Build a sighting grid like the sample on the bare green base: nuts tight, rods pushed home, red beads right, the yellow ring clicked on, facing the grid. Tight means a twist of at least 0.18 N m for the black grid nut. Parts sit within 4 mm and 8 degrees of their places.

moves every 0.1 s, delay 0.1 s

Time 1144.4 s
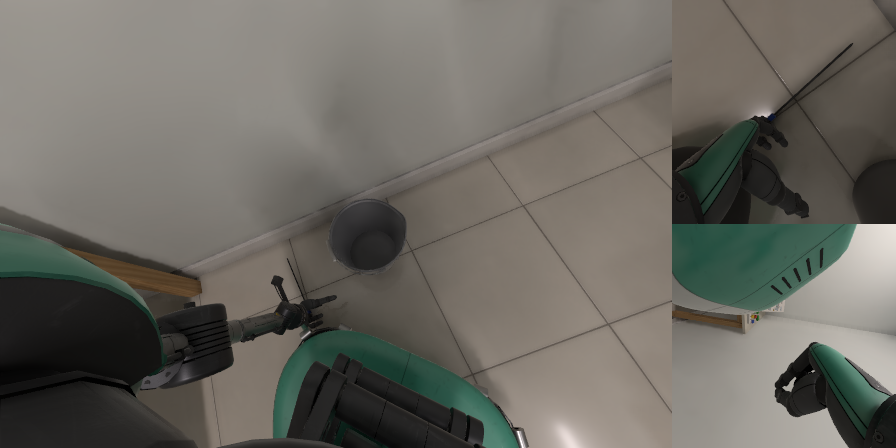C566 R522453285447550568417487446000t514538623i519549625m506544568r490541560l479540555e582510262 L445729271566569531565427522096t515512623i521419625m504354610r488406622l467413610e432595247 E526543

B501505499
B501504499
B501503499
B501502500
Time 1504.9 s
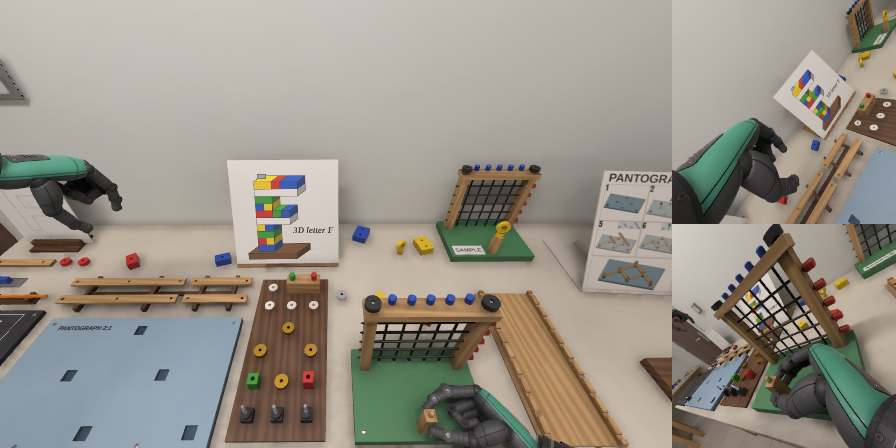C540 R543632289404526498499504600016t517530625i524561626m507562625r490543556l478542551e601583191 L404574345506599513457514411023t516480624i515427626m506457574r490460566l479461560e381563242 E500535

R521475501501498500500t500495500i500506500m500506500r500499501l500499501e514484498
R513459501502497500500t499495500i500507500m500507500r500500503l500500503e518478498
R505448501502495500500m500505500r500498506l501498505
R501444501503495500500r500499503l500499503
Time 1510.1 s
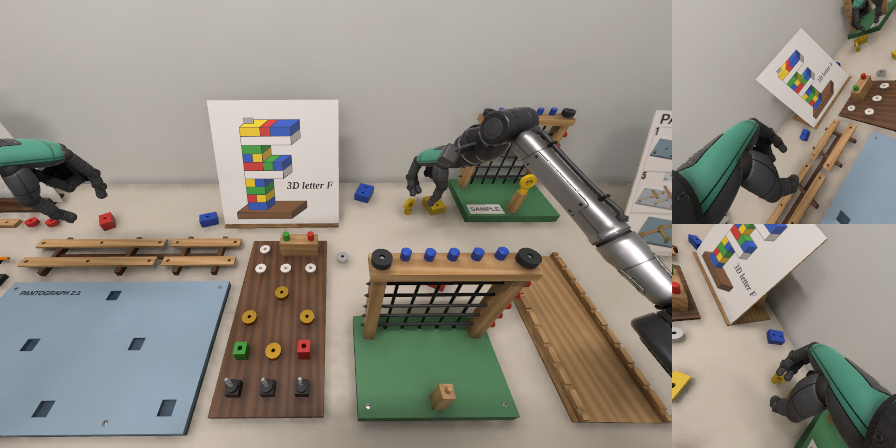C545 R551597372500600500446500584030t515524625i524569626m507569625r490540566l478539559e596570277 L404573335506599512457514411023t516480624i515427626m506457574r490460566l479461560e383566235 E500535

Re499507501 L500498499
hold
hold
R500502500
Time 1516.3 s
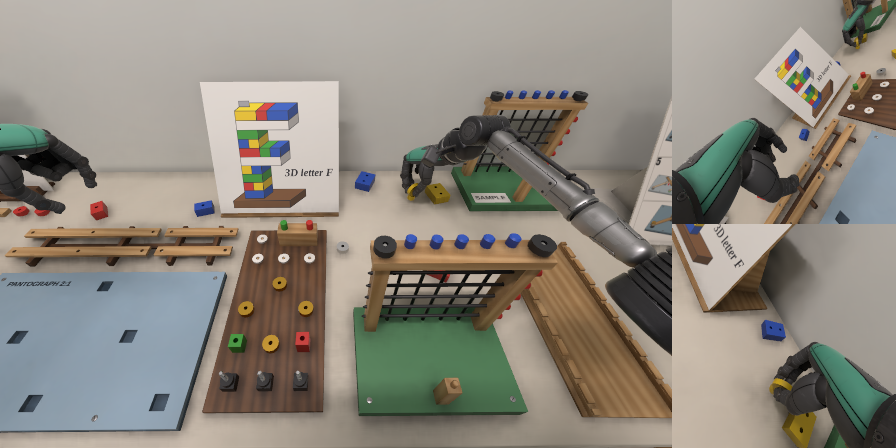C546 R550607384500600501446500584002t515537624i523555625m505554625r490540559l479540554e589562285 L404569333506599513457514411023t516480624i515427626m506457574r490460566l479461560e383566234 E500535

R500491499l500501498
R500493500
Rr499501499
R500497500
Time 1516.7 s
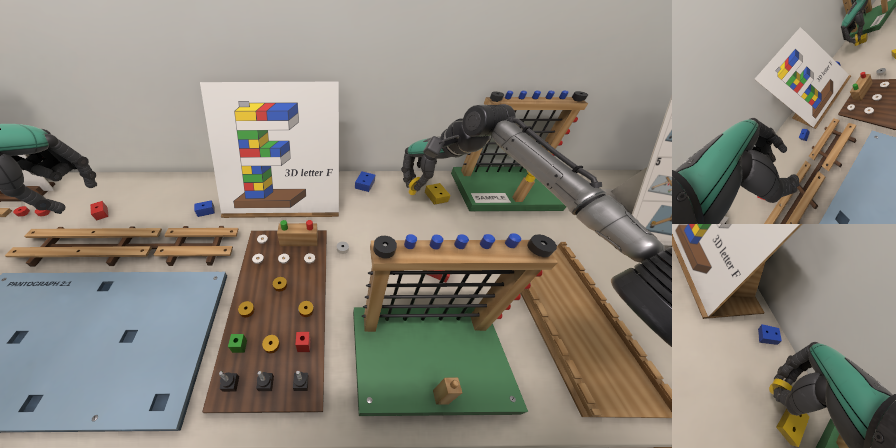C546 R550603384500600501446500584002t515537624i523555625m505554625r490541557l479540552e590561285 L404569333506599513457514411023t516480624i515427626m506457574r490460566l479461560e383566234 E500535

hold
Rr500501499l500501499
hold
hold
R500491500499500500500
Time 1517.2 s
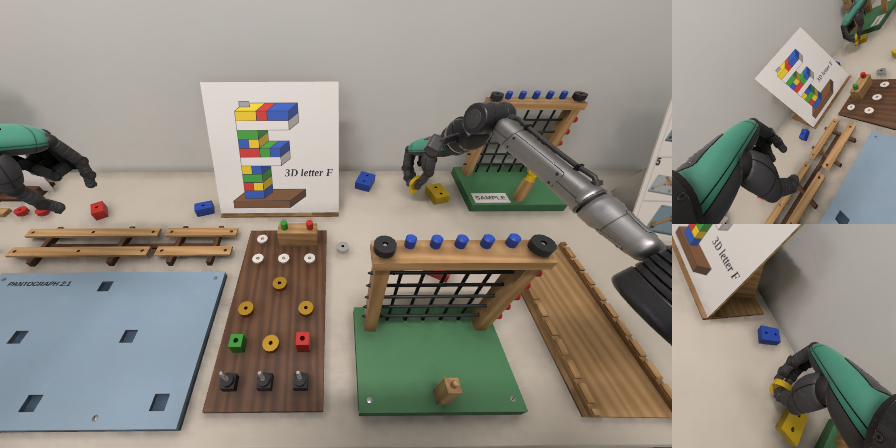C546 R550603384500600500446500584002t515537624i523555625m505554625r490542556l478541551e590560285 L404569333506599513457514411023t516480624i515427626m506457574r490460566l479461560e383566234 E500535

R500481500498501499500
R500472501497502498500
R499471500497502498500
R499473500497502498500
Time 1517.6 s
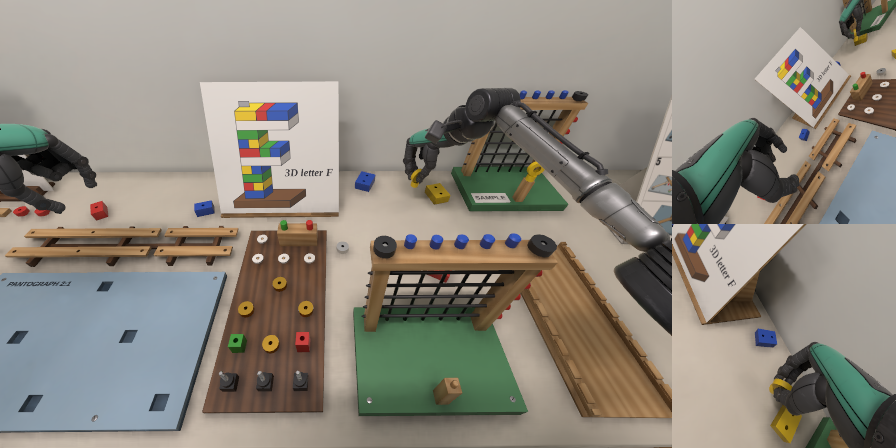C546 R550597384501600498447502585002t515537624i523555625m505554625r490543556l478542551e589557287 L404569333506599513457514411023t516480624i515427626m506457574r490460566l479461560e382566234 E500535

R500479500497501499500
R500488500
hold
hold
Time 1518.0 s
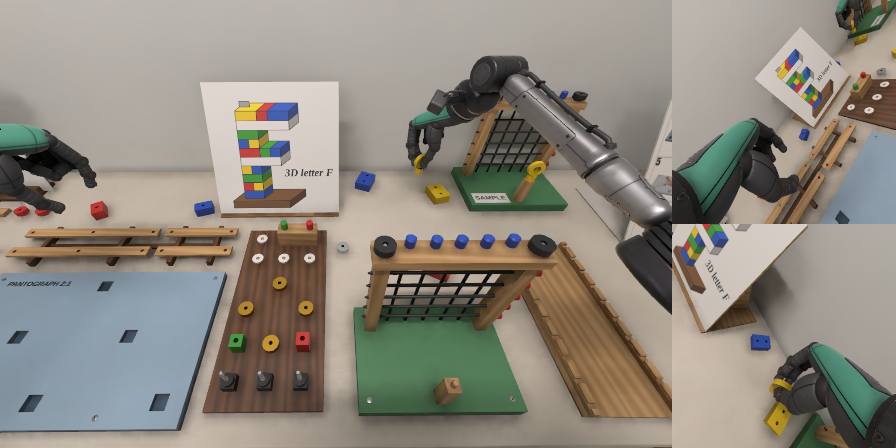C546 R550588384503600494448506585002t515537624i523555625m505554625r490543556l478542551e588553289 L404569333506599513457514411023t516480624i515427626m506457574r490460566l479461560e383566234 E500535

hold
Rt501522491 B497501496
B490504485
B478508470
B467512454
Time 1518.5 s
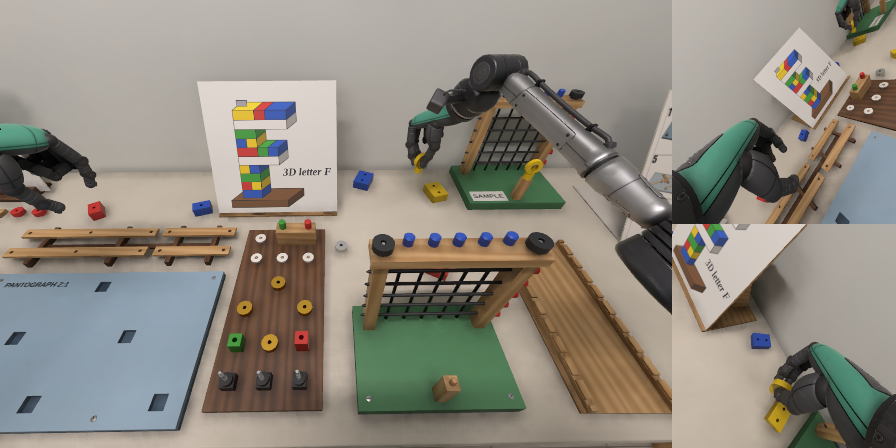C547 R549588384503600494448507585002t515537624i523555625m505554625r490543556l478542551e588553288 L404570333506599513457514411023t516480624i515427626m506457574r490460566l479461560e382566233 E500535

R500496496 B457515441
B451519432
B447521427
B447521426
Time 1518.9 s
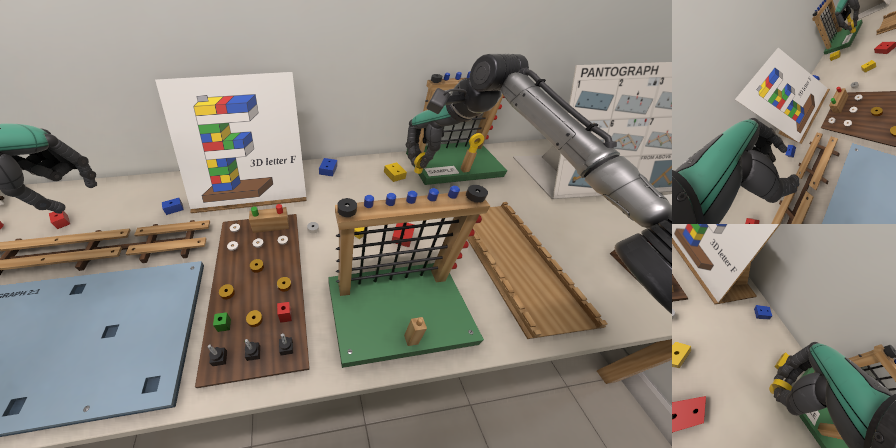C546 R549588384503600494448506585002t515537624i523555625m505554625r490543556l478542551e587553289 L404569333506599513457514411023t516480624i515427626m506457574r490460566l479461560e382566234 E500535

B450519429
B455517437
B463514447
B473510461
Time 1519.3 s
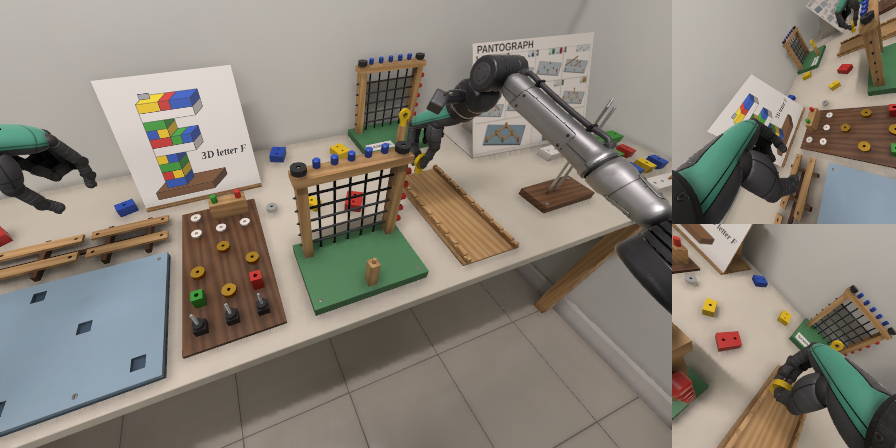C546 R550588384503600495448506585002t515537624i523555625m505554625r490543556l478542551e588553290 L404569333506599513457514411023t516480624i515427626m506457574r490460566l479461560e382566235 E500535

B484506477
hold
hold
hold
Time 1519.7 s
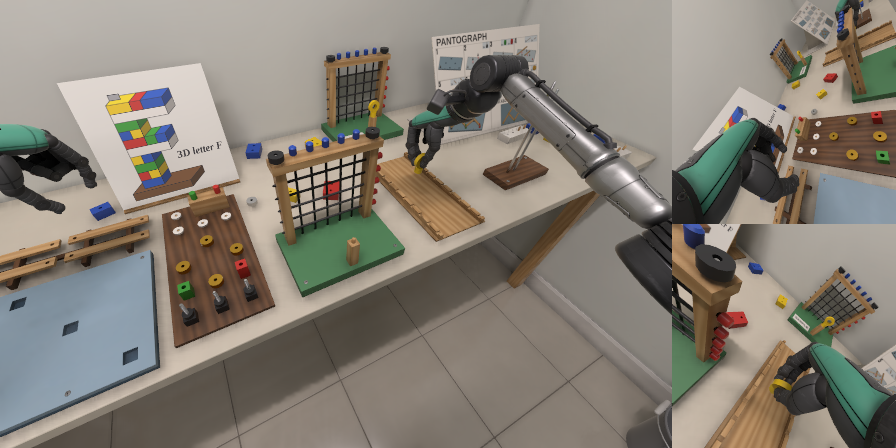C546 R550588384503600495448506585002t515537624i523555625m505554625r490543556l478542551e588553289 L404569333506599513457514411023t516480624i515427626m506457574r490460566l479461560e383566235 E500535

hold
hold
hold
hold
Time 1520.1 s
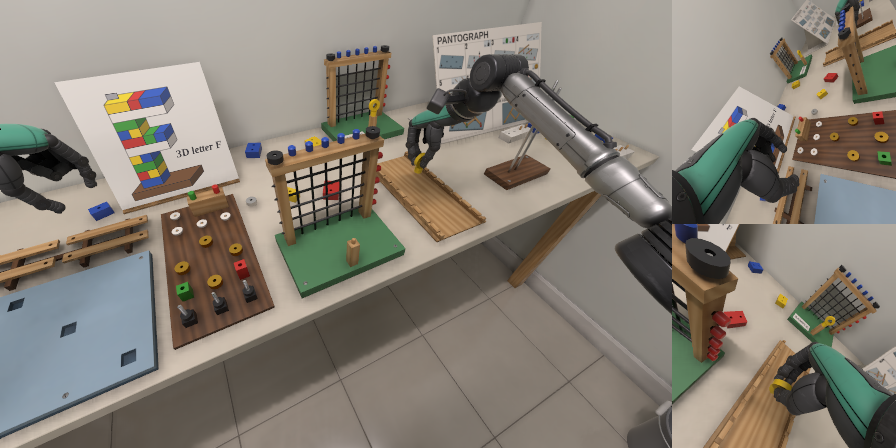C546 R550588384503600494448506585002t515537624i523555625m505554625r490543556l478542551e588553289 L404569333506599513457514411023t516480624i515427626m506457574r490460566l479461560e382566234 E500535

hold
R500495486
R500490470499500500500
R497487456498501499500t501523490i498488495m500488494
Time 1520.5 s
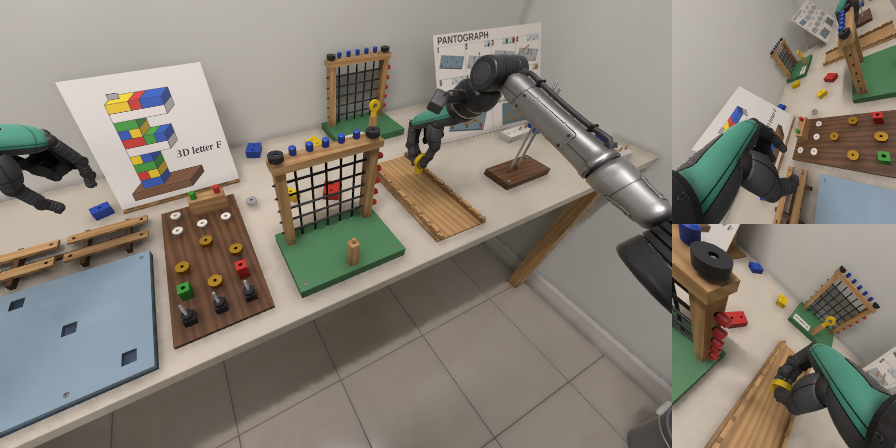C546 R549587382503600494448506585002t515537624i523555625m505554625r490543556l478542551e589553288 L404569333506599513457514411023t516480624i515427626m506457574r490460566l479461560e383566234 E500535

R491486450t502526488i497487494m500487493
R481488448497501499500
R473490450
R465493455497501499500i498488495m498488494
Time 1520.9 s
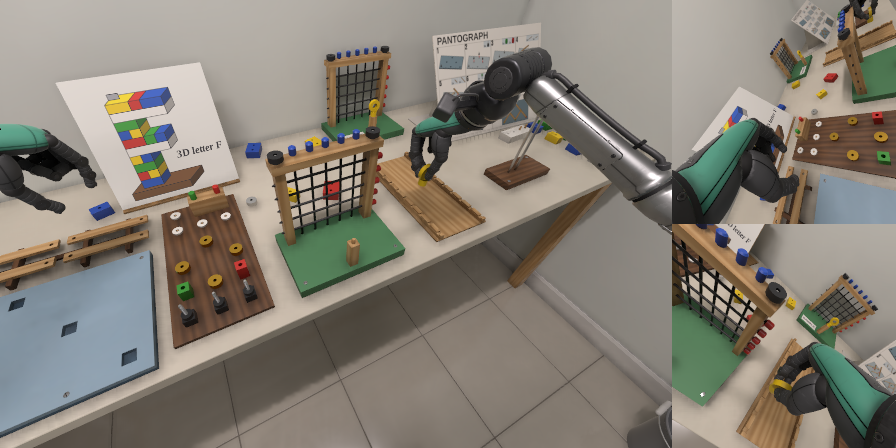C546 R546582364504600493450508586001t514538624i523554625m507554625r490543556l478542551e601557280 L404569333506599513457514411023t516480624i515427626m506457574r490460566l479461560e382566234 E500535

R460495460497501499500e498501501
R454498463
R452499467498500500500m500486493
R451500469498500500500
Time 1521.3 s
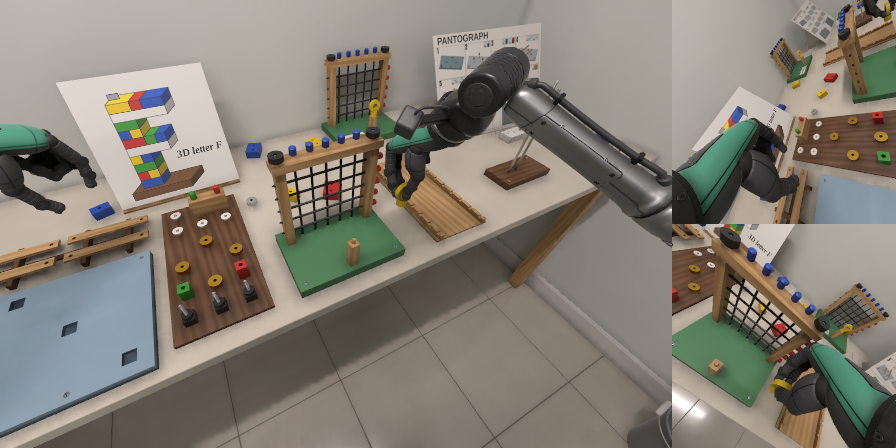C546 R530580347505599490451511586001t514538624i523555625m505554625r490543556l478542551e601558279 L404569333506599513457514411023t516480624i515427626m506457574r490460566l479461560e383566234 E500535

R455502472498500499500
R468508480
R483514489499500500500
R494513495
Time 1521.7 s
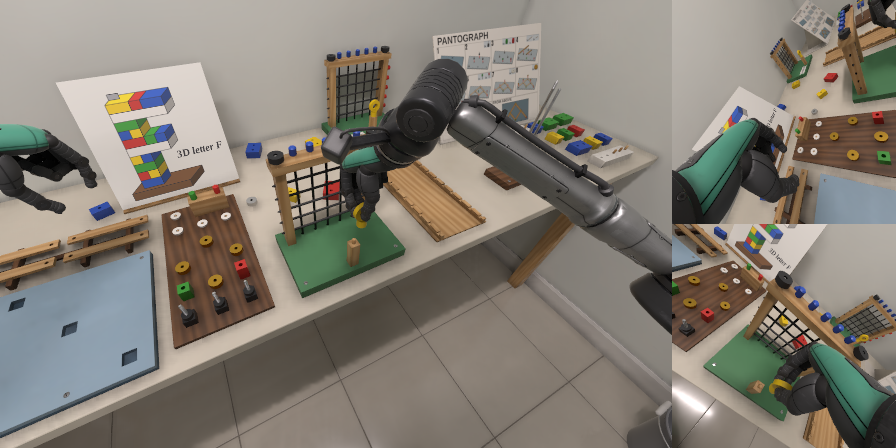C546 R513581336506599488451513586001t514538624i523555625m506554626r490543556l478542551e593560284 L404569333506599513457514411023t516480624i515427626m506457574r490460566l479461560e383566234 E500535

R498508498
R499503499
R499501499
R499500499
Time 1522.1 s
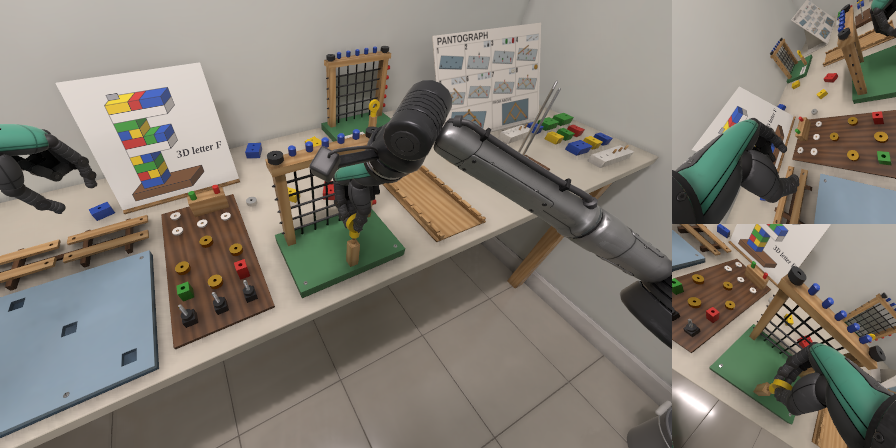C546 R511585335506599487451514586001t514538624i523555625m506554626r490543556l478542551e592562283 L404569333506599513457514411023t516480624i515427626m506457574r490460566l479461560e382566234 E500535

hold
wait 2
R500500500500501500500
R500501500501501499500
R500502500501501499500
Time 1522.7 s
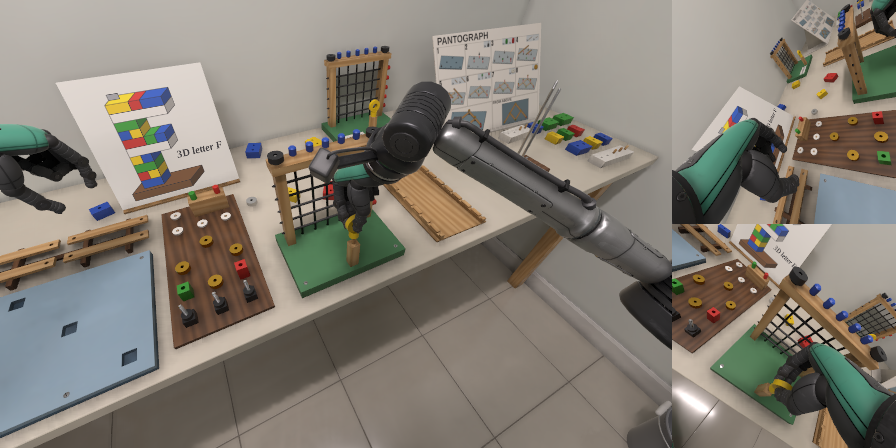C546 R511586334506599487451514586001t514538624i523555625m506554626r490543556l478542551e592562283 L404569333506599513457514411023t516480624i515427626m506457574r490460566l479461560e383566234 E500535

R500503500501502498500
R500503500501503498500
R500503500
R500502500501501499500
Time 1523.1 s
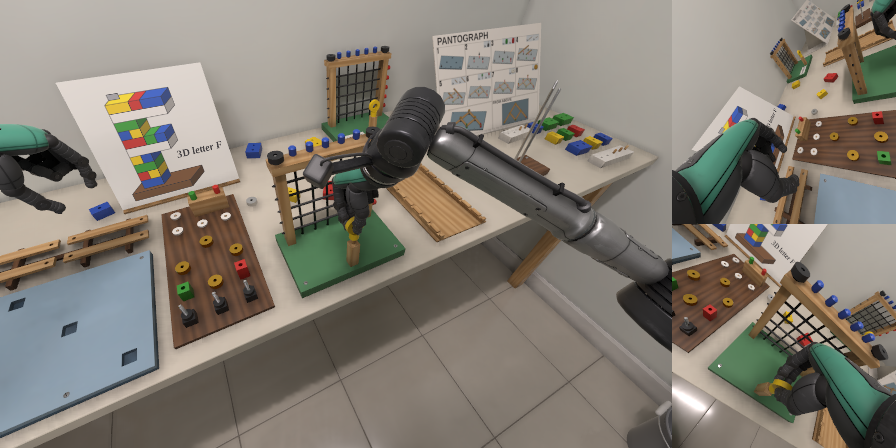C546 R511587334508599489454514588001t514538624i523555625m506554626r490543556l478542551e591562283 L404569333506599513457514411023t516480624i515427626m506457574r490460566l479461560e383566234 E500535

R501501500500501499500
R500500500
hold
hold
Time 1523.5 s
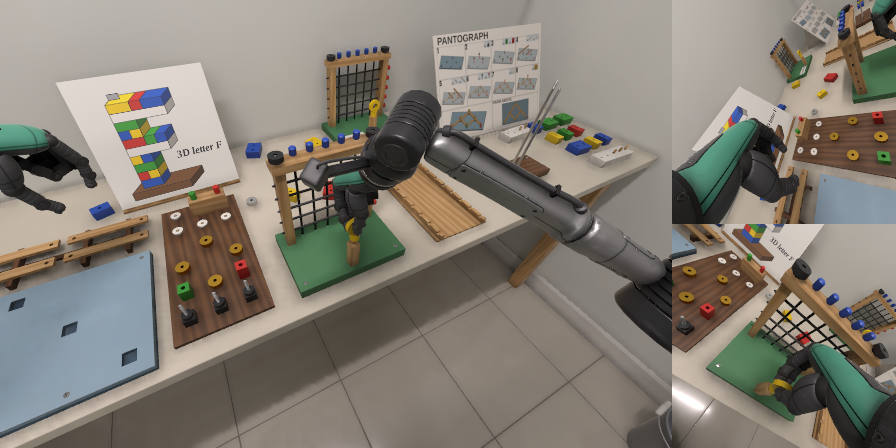C546 R511588335509599489455514588001t514538624i523555625m506554626r490543556l478542551e591563283 L404569333506599513457514411023t516480624i515427626m506457574r490460566l479461560e383566234 E500535

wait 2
R500501499
R500501499501501500500t503525489i497487494m499485491
hold
R501501500
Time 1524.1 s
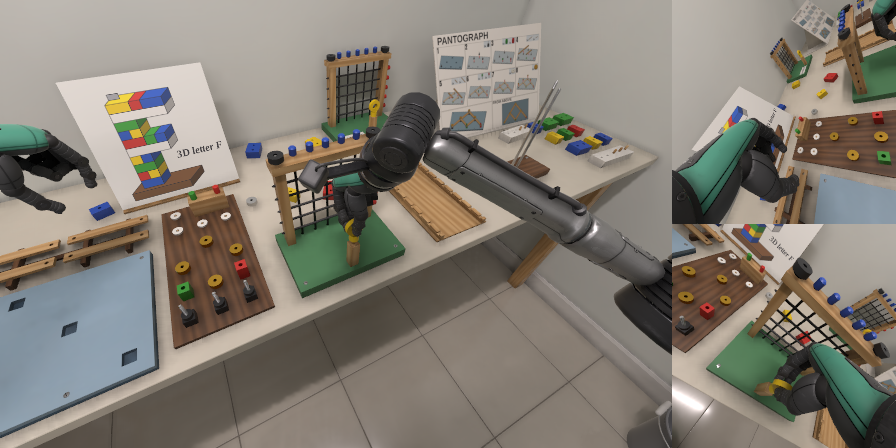C546 R511588334508599489456513589001t515538624i523555625m507554625r490543556l478542551e591563283 L404569333506599513457514411023t516480624i515427626m506457574r490460566l479461560e383566234 E500535

R501503500m497487493
R500504500
R500504500
R500504500i499488495m499486492
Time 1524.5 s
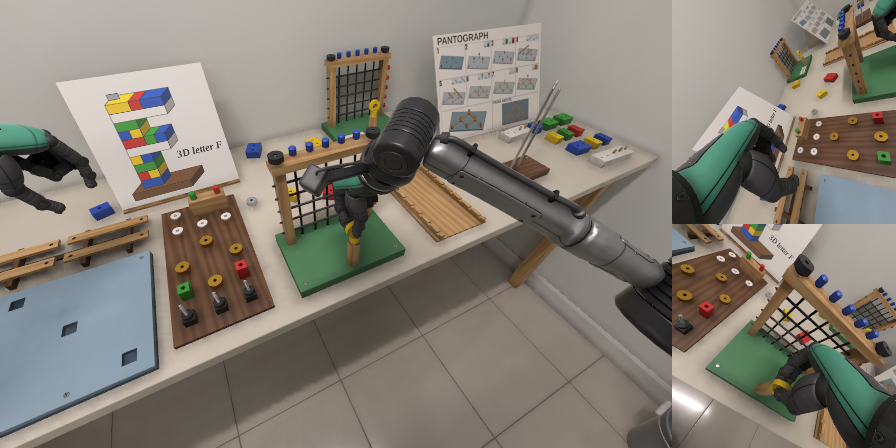C546 R511589334509599489456513589001t515538624i522555625m505554625r490543556l478542551e591563283 L404569333506599513457514411023t516480624i515427626m506457574r490460566l479461560e383566234 E500535

R500504500
R500504499
R500503499i498487494m504485491
hold
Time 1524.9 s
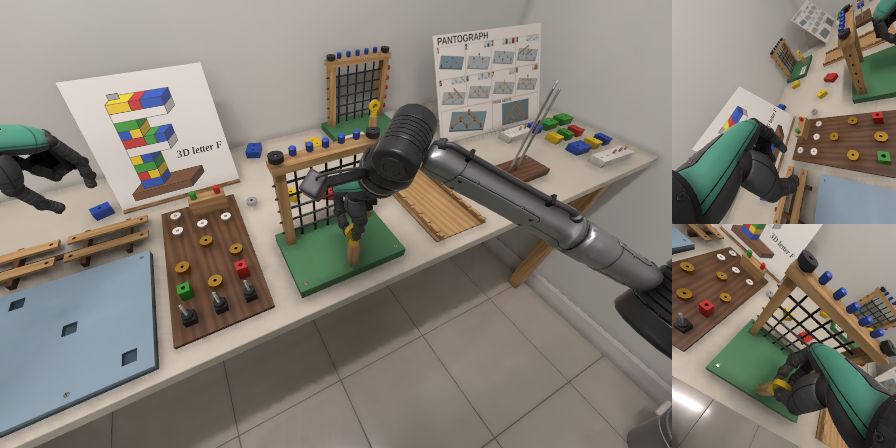C546 R511591334508599490456513589001t515538624i523555625m501553624r490543556l478542551e591564283 L404569333506599513457514411023t516480624i515427626m506457574r490460566l479461560e383566234 E500535

hold
R500506500498495501500t501526488m501487492
R500509501496492502500
R501513500497493502500
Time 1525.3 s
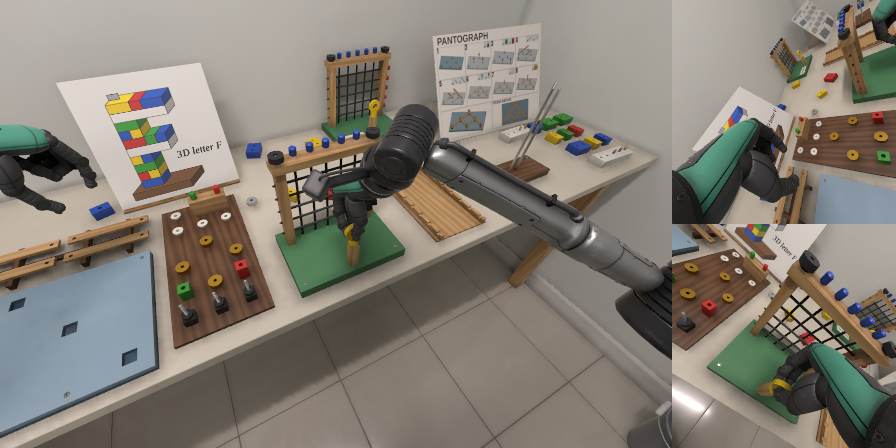C546 R511591335508599489452514587001t515537624i524554624m504552624r490543556l478542551e592564283 L404569333506599513457514411023t516480624i515427626m506457574r490460566l479461560e383566234 E500535

R501515499
R501516499i497489496m501490495
R501516498t503529487i497490496
R501516498e503502498
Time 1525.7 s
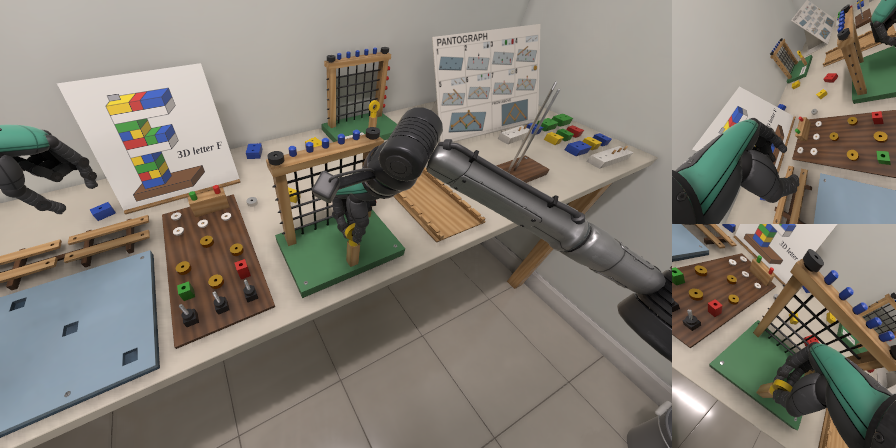C546 R510592336507599489448513585002t515534624i523552624m504550621r490543556l478542551e592565282 L404569333506599513457514411023t516480624i515427626m506457574r490460566l479461560e383566235 E500535

R502515498
R502511498
R502506498
R501502498
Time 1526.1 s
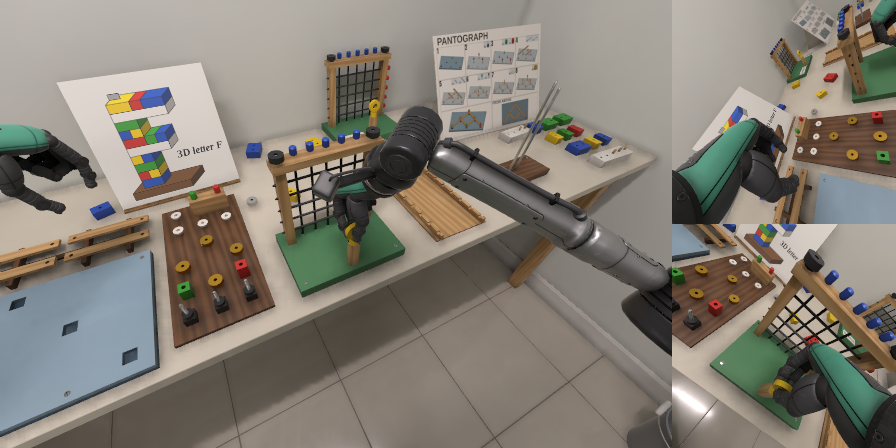C546 R510592335507599488448514585002t515534624i522552624m504550621r490543556l478542551e593564282 L404569333506599513457514411023t516480624i515427626m506457574r490460566l479461560e383566234 E500535

R501498498
R501495499
R501493500
R500494500t502525490i499490496m502491496r500501500
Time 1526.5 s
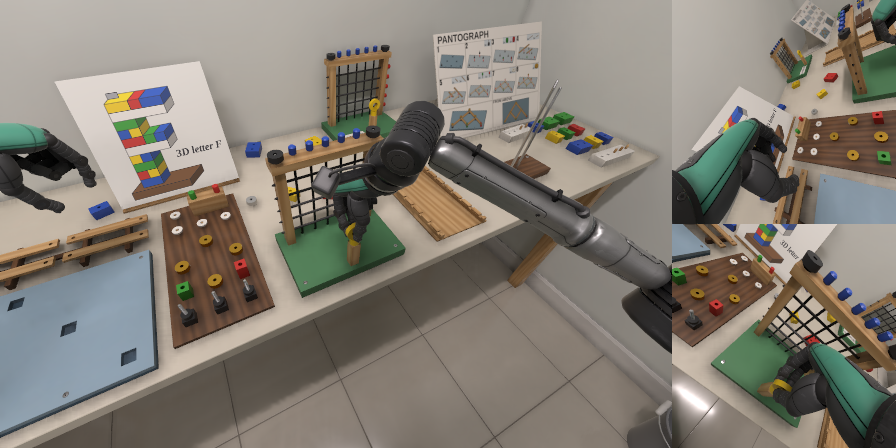C546 R511591334507599487449515584002t515535624i523553624m503551623r490543556l478542551e593563282 L404569333506599513457514411023t516480624i515427626m506457574r490460566l479461560e382566234 E500535

R500497499t502520493i499493497m502493497
hold
hold
R500499500499500500500t500521492
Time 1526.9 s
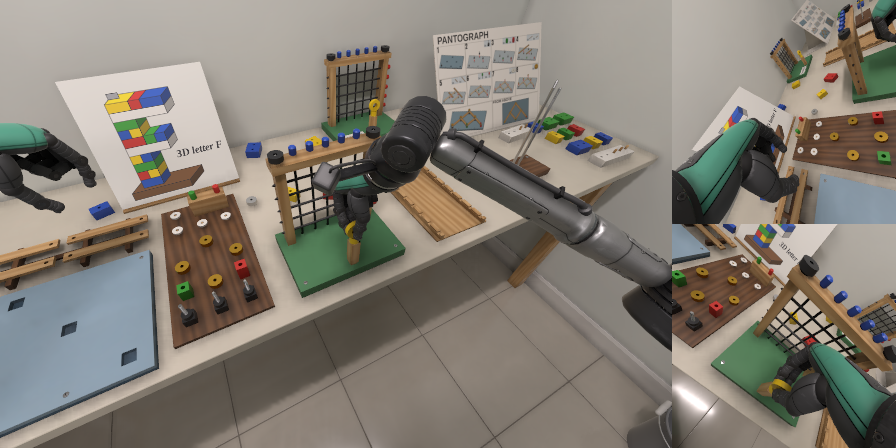C546 R511590334507599487448514584003t516535625i523554624m506551623r490543556l478542551e593563282 L404569333506599513457514411023t516480624i515427626m506457574r490460566l479461560e383566234 E500535

hold
hold
hold
R500501500
R500503500
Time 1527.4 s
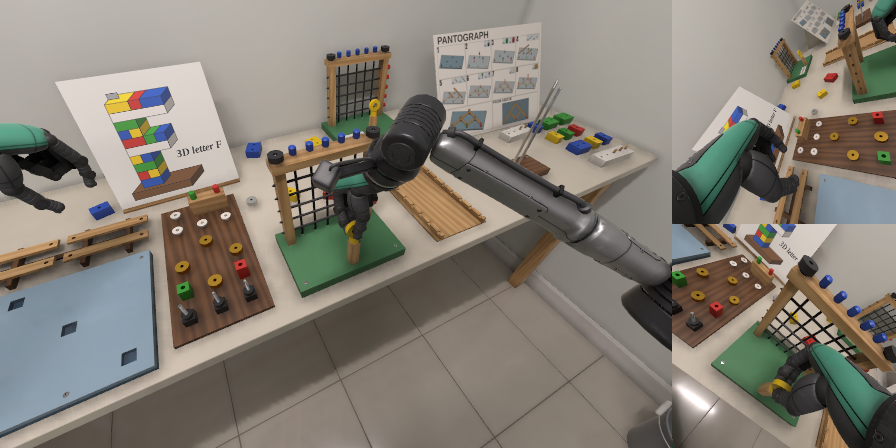C546 R511589335507599487448515584003t516535624i523554624m506551623r490543556l478542551e592563283 L404569333506599513457514411023t516480624i515427626m506457574r490460566l479461560e383566234 E500535

R500504500
R501505500m499492496
R501504500
R501504500
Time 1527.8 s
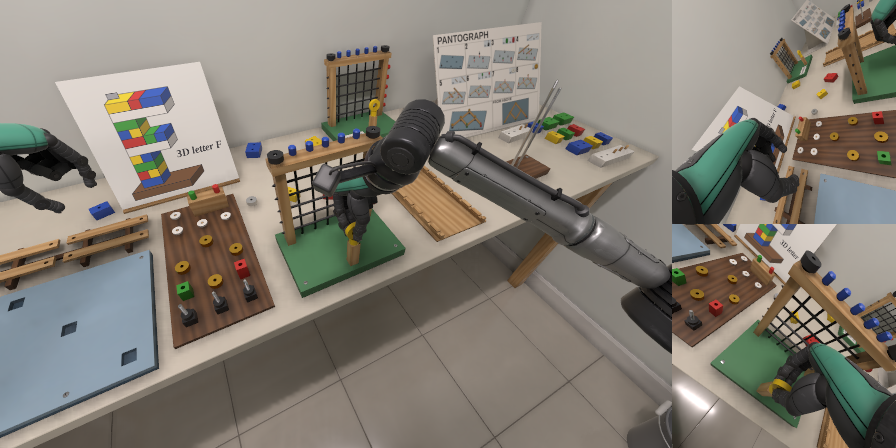C546 R511591335507599487448515584003t516535624i523554624m505551623r490543556l478542551e592563282 L404569333506599513457514411023t516480624i515427626m506457574r490460566l479461560e383566234 E500535

hold
Rt501522492m500491496
Rt502524490i498491496m500490495
R500501500t502527489i498490496m500489494
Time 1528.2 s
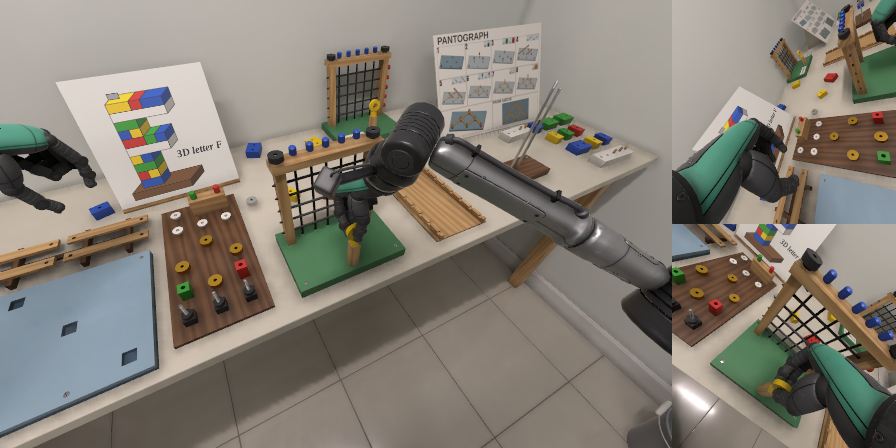C546 R511592335507599487448515584002t516535625i523554624m505551623r490543556l478542551e593564282 L404569333506599513457514411023t516480624i515427626m506457574r490460566l479461560e383566234 E500535

Rt502528488i498489496
hold
Rt501518494i499494498m503493497
R501500500t500503499i500499499m501499499
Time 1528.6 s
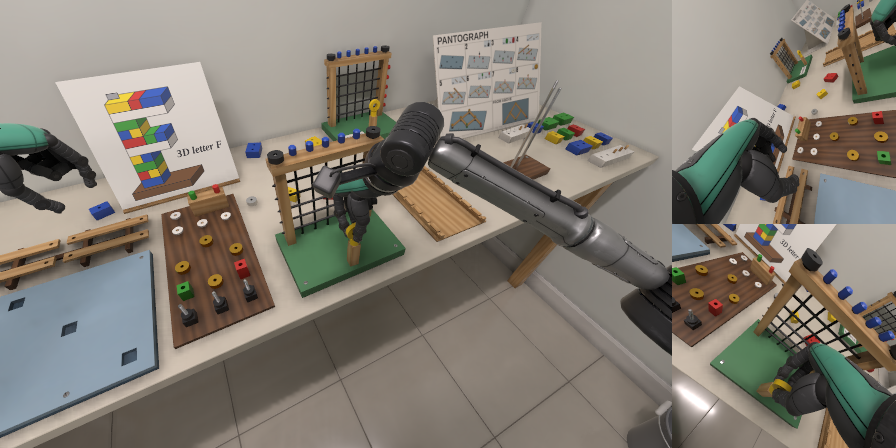C546 R511592335507599487448515584002t516535625i523553624m502550622r490543556l478542551e592564282 L404569333506599513457514411023t516480624i515427626m506457574r490460566l479461560e383566234 E500535

R501499500t500499500i500501500m500501500
Rt500499500i500502500m499502500
Rt500499499i500503500m499502500
Rt500499499i500503500m500503500
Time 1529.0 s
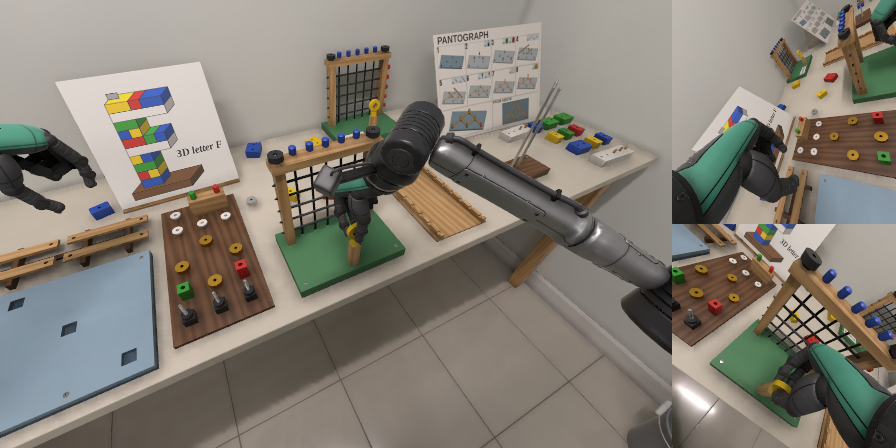C546 R511591335507599487449515584006t516532625i523555624m503552623r490543556l478542551e592563282 L404569333506599513457514411023t516480624i515427626m506457574r490460566l479461560e383566234 E500535

R499494500t500494499i500508500m500510501r500498502l500499502
R499483501t499489500i500514501m500516502r500499503l500499503
R500473497t499488500i500515501m501518502r500498507l501498506
R505466484i501511501m502513502r500500505l500500504
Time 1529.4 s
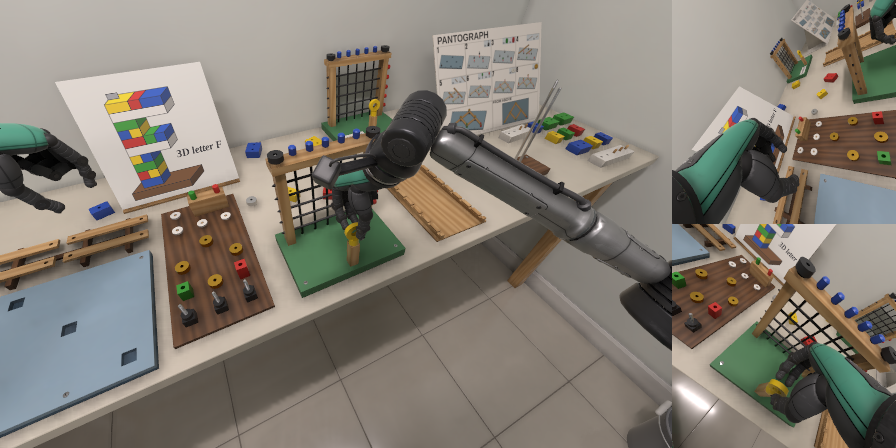C546 R511587335507599487449515584025t516525624i523566625m503564624r490542558l478541553e592562283 L404569333506599513457514411023t516480624i515427626m506457574r490460566l479461560e383566234 E500535

R510464469t500496500m503507501r500499503l500500502
R516465460i500502500r500500502l500500502
R523469459i500501500m502501500r500500502
R533477464m501501500r500500502e532489480
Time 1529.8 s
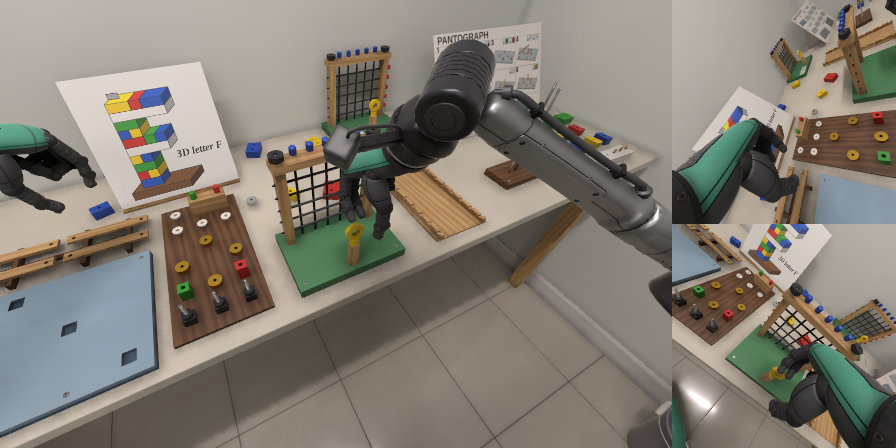C546 R515573323507599487448514584039t515519624i524573625m505574625r490541563l478540557e596558282 L404569333506599513457514411023t516480624i515427626m506457574r490460566l479461560e383566234 E500535

R541486479r500500502l501500502
R543494504
R538498524r500499501
R527500532r500499501l500499501
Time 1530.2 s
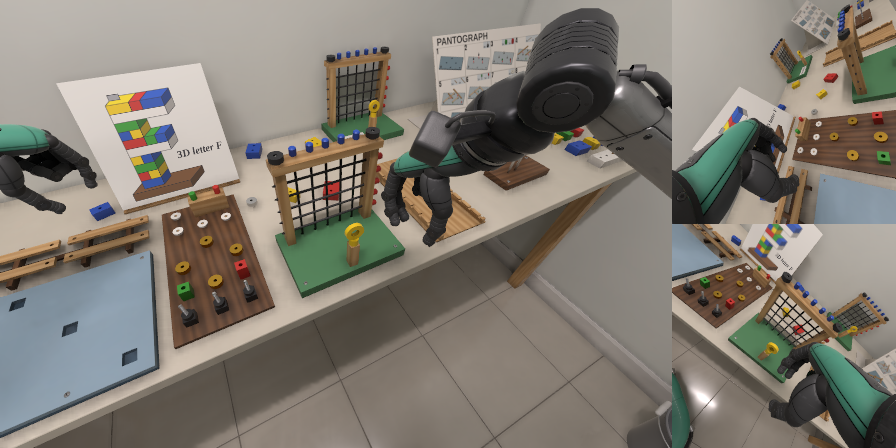C546 R531568318507599487448515584040t515519624i524574625m506574625r490541565l479540559e609555273 L404569333506599513457514411023t516480624i515427626m506457574r490460566l479461560e382566234 E500535

R515500526
R506500514
hold
hold
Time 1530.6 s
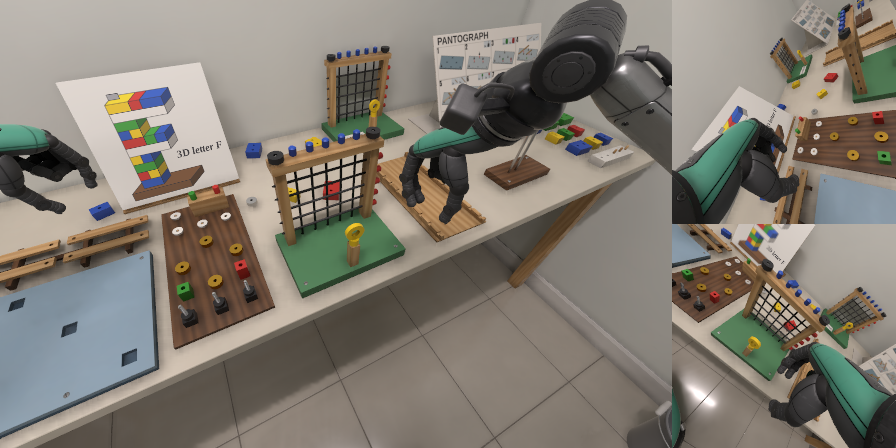C546 R537568327507599486448515584040t515519624i524574625m506574625r490540566l478539560e610554272 L404570333506599513457514411023t516480624i515427626m506457574r490460566l479461560e383566234 E500535

hold
hold
hold
hold
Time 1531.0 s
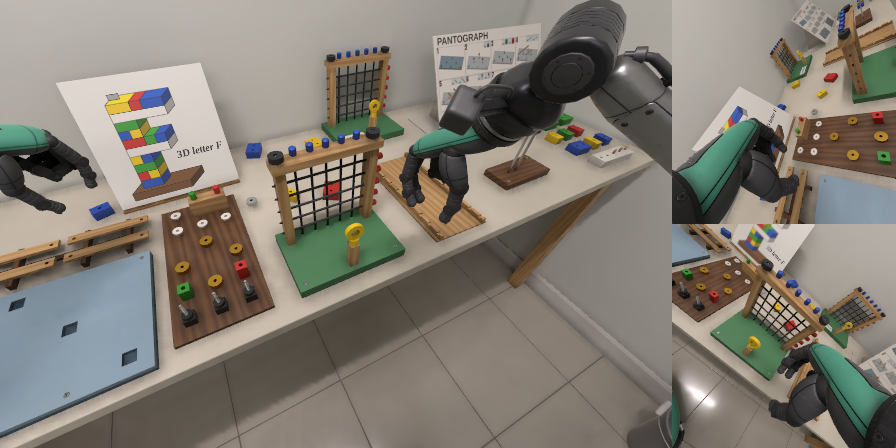C546 R537568327507599487448515584040t515519624i524574625m506574625r490540566l478539560e610554272 L404569333506599513457514411023t516480624i515427626m506457574r490460566l479461560e383566234 E500535

hold
hold
hold
hold
